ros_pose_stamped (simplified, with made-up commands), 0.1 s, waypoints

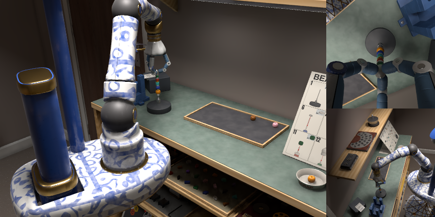R 364 389 173, 0 0 -100, 71 71 0, 10, tips 0 -13 131, 12 4 132, -10 10 131. Base. Camera -231 -987 694, 37 83 -42, 90 -43 -5
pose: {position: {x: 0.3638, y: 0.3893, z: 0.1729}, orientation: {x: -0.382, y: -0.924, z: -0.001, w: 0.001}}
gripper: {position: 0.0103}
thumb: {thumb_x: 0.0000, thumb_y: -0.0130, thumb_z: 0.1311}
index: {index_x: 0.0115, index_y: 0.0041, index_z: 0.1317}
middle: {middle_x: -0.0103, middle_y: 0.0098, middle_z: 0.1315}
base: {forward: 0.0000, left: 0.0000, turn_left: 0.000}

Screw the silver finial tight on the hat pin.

pose: {position: {x: 0.3642, y: 0.3890, z: 0.1727}, orientation: {x: -0.383, y: -0.924, z: 0.000, w: 0.001}}
gripper: {position: 0.0000}
thumb: {thumb_x: 0.0005, thumb_y: -0.0055, thumb_z: 0.1261}
index: {index_x: -0.0025, index_y: 0.0017, index_z: 0.1227}
middle: {middle_x: -0.0019, middle_y: -0.0017, middle_z: 0.1225}
base: {forward: -0.0001, left: 0.0000, turn_left: 0.000}
